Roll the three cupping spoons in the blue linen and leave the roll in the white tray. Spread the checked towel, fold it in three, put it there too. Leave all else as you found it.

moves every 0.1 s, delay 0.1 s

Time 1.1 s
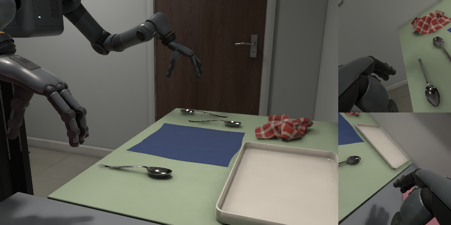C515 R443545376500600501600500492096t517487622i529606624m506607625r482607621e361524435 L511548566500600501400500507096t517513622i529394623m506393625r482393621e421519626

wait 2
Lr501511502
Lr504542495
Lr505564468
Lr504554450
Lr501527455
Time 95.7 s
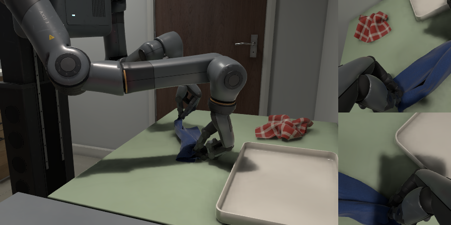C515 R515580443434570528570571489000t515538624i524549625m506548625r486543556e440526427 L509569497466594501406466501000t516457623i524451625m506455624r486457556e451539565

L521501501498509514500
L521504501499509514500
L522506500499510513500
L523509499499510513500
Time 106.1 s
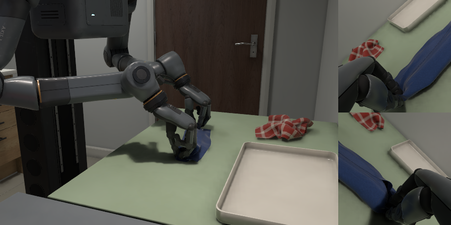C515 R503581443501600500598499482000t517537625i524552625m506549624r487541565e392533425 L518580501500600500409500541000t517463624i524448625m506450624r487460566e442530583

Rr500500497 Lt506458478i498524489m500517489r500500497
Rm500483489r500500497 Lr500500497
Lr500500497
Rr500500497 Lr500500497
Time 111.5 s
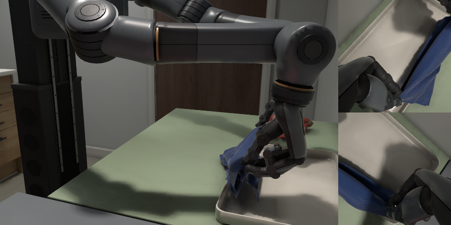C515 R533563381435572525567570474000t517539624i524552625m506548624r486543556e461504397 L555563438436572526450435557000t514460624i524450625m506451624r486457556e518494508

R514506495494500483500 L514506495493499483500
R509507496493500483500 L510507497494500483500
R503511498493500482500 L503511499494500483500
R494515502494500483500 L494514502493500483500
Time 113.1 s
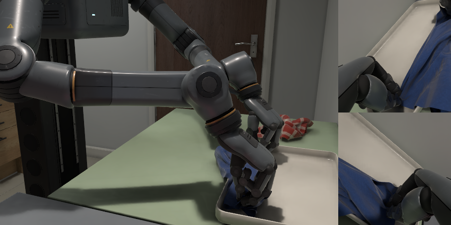C515 R530578382489599504593512464000t517539624i524552625m506547623r486543556e423522396 L553578439490599504426490566000t514461624i524450625m506451624r486457556e514517540

hold
hold
hold
hold
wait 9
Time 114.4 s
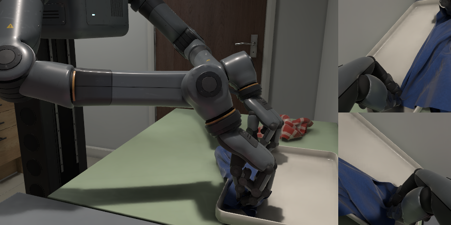C515 R530578382489599504592512464000t517539624i524552625m506547623r486543556e423522396 L553578439490599504426490566000t514461624i524450625m506451624r486457556e514517540

hold
R498492501 L497492501
R497484501 L495485502
R496479501 L494481503
R495477502 L492479503
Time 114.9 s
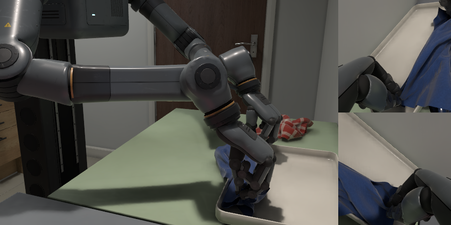C515 R529573383489599504592511464000t517539624i524552625m506547623r486543556e422521395 L551573440490599504426490566000t514461624i524450625m506451624r486457556e515516542

R494477503 L490480504
R493478503e492493492 L487483505500500499500
R488482506500499499500 L484486506500499498500
R483486508499499499500 L482488507
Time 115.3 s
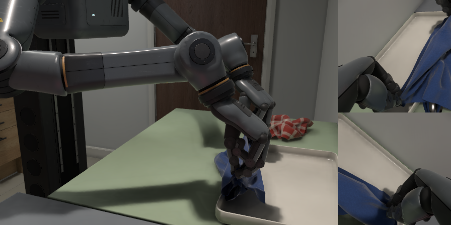C515 R526563385490599504593511464000t517539624i524552625m506547623r486543556e418518392 L546565442492600504425491565000t514461624i524450625m506451624r486457556e515516546

R480491510499499498500 L480491508500499499500e498502511
R479496510499499498500 L480493508499499498500e497502511
R478499510500499498500 L480494508499499498500
R479500510500499498500 L480493508499499498500
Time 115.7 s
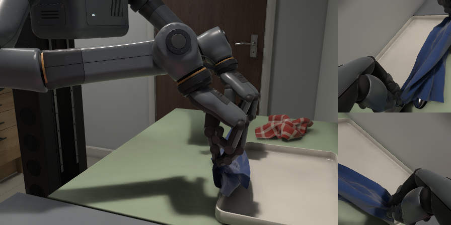C515 R518561388492600502593508465000t517539624i524552625m506547623r486543556e410518393 L538562445494600502424494565000t514461624i524450625m506451624r486457556e514517550

R480500509499499498500 L482494507500499498500
R483500508499499498500 L485495506
R490499505 L491497504500500499500
hold
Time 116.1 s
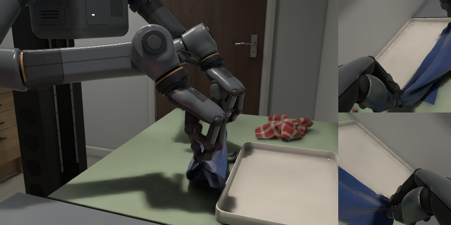C515 R510561392496600501594504467000t517539624i524552625m506547623r486543556e399517395 L530560448497600502423496564000t514460624i524450625m506451624r486457556e511519554

hold
hold
hold
R500500500
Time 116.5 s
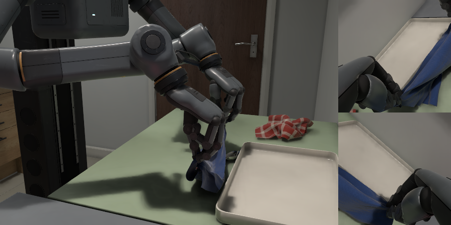C515 R510561392496600501594505467000t517539624i524552625m506547623r486543556e399517395 L531560448497600502423496564000t514461624i524450625m506451624r486457556e511519554

hold
hold
hold
hold
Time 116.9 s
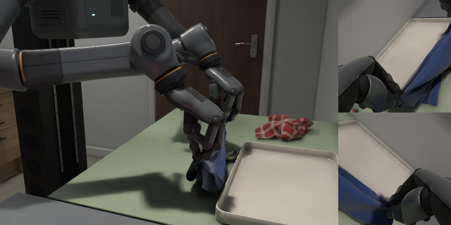C515 R510561392495600501594505467000t517539624i524552625m506547623r486543556e399517395 L531560448497600502423496564000t514461624i524450625m506451624r486457556e511519554

hold
hold
hold
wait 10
R492501504501500502500 L496500502
